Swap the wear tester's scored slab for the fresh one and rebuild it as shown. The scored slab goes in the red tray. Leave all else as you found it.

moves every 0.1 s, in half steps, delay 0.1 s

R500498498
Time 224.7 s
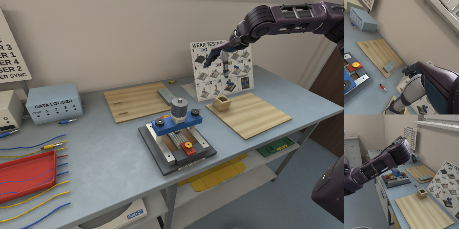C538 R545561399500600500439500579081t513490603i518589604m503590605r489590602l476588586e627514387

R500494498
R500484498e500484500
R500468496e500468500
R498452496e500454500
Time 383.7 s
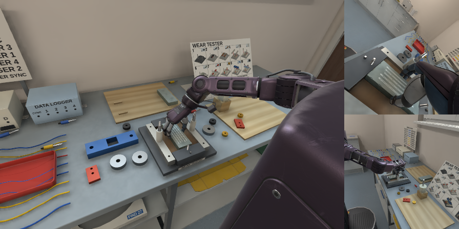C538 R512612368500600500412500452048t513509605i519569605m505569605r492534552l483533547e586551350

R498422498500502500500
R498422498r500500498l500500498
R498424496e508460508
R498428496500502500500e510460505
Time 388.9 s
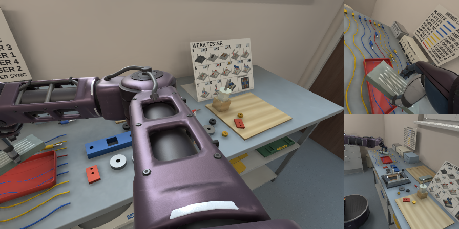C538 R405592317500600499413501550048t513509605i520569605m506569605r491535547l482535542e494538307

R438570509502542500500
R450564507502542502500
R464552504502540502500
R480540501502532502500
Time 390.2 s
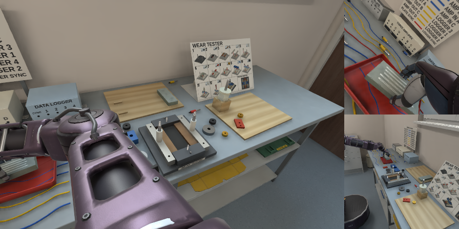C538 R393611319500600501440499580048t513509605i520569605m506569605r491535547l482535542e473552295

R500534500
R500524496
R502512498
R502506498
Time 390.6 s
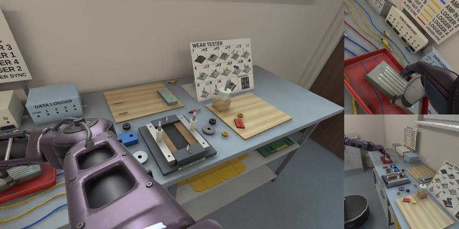C538 R393619320500600499440500580048t513509605i520569605m506569605r491535547l482535542e472555293

hold
R500498498
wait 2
Rt501522496i499489499m499489498
Rt500501500i500500501m500499500
Rt500498500i500502500m500502500
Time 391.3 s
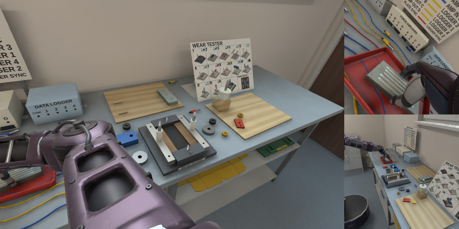C538 R393620320500600500440500580049t513508605i520569605m505569605r491535547l482535542e472555293

Rt500496500i500504500m500504500
R500496498t500489499i500510499m500510500r500500501l500500501
R500492498t500489499i500512500m500512500r500498503l500498504
R500482498t500494500i500505500m500506500r500499505l500499503
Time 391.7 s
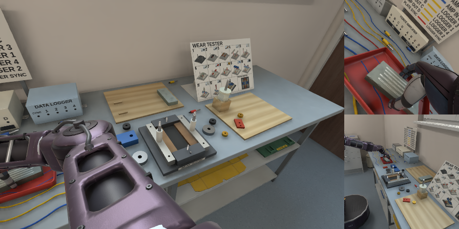C538 R393619320500600500440500580065t513500604i520577605m505577606r491535548l481535543e472555293

R500472498t500500501l501499505
R500460498t500503501m500498500r500500502l501499503
R504452500t500502500r500500502l501499503
R527452511500492500500
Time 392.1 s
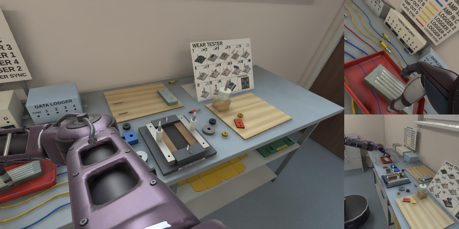C538 R393614320500600500440500580070t513498605i520580606m505580606r491534552l482533548e473553294

R555456525500484498500t500501500r500500502e568468544
R582464542500480500500r500500502l500500501e593468551
R597474547500482500500
R603482551500484500500
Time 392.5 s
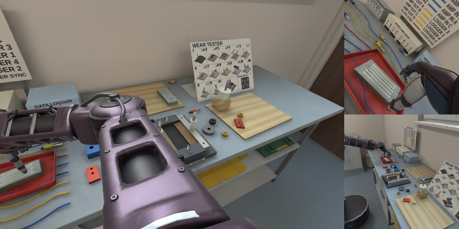C538 R404606326500600500433500574068t513499605i520580606m505580606r491534555l482533550e483548301

R601484549500484500500
R601484551500482500500
R603484551500480498500e597474513
R601484551500482498500e587472507
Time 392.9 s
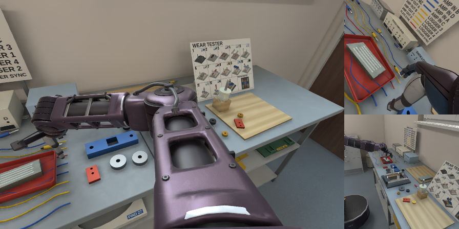C538 R424603336500600500425500566068t513499605i520580606m505580606r491534555l482533550e504544307

R601484551500482500500e584474501
R601486549500482500500e582478496
R603486549500482500500
R601484549500482500500
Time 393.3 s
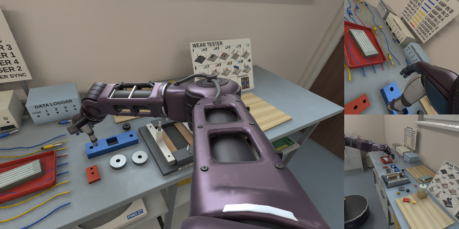C538 R443600345500600500417500556068t513499605i520580606m505580606r491534555l482533550e521540307

R599484551500484500500
R599488549500484498500
R595494547500484498500
R576504536500482500500
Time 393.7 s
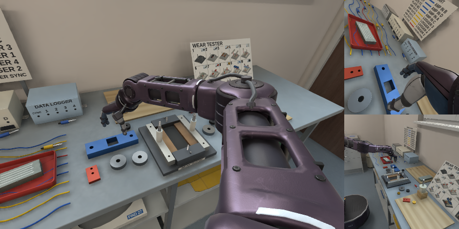C538 R463598355500600500412500547068t513499605i520580606m505580606r491534555l482533550e532538305

R551512523500484500500
R525512511
hold
R500500498500498500500
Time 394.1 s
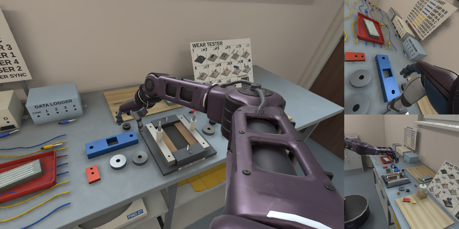C538 R472600360500600500408500539068t513499605i520580606m505580606r491534555l482533550e536540303

hold
hold
hold
B500499501
B499495503
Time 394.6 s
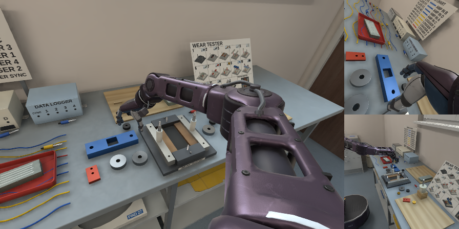C538 R472600360500600500408500539068t513499605i520580606m505580606r491534555l482533550e536541303

B499489507
B498482512
B498476516
B497470520
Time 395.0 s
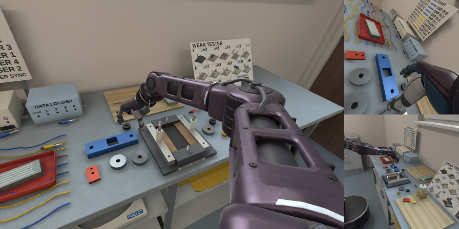C538 R473600361500600500407500536068t513499605i520580606m505580606r491534555l482533550e537541306

B497465523
B497459527
B497455530
B496451533
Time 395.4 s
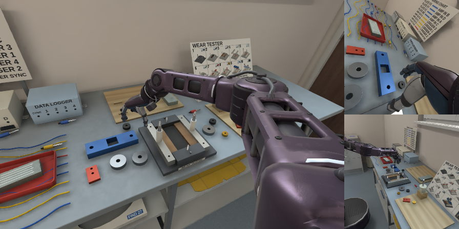C538 R475600366500600500405500530068t513499605i520580606m505580606r491534555l482533550e543541315

B496447536
B496443538
B495440540
B495437542
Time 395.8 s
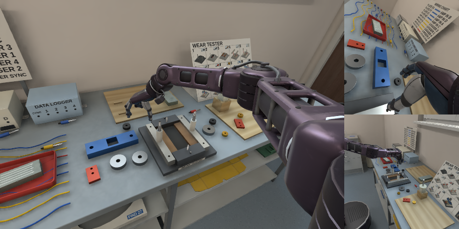C538 R478600374500600500402500520068t513499605i520580606m505580606r491534555l482533550e551541329

B496435544
B496433544
B495433544
B495432546
